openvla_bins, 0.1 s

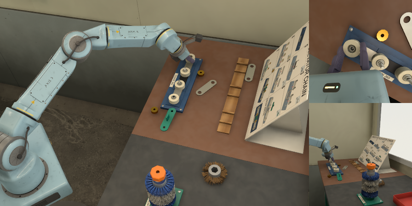R 152 -178 1476, 61 37 70, 32 69 -65, 38. Base. Camera 1056, -10 -65 -75

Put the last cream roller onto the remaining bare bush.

128 129 130 128 128 128 102 128 128 128
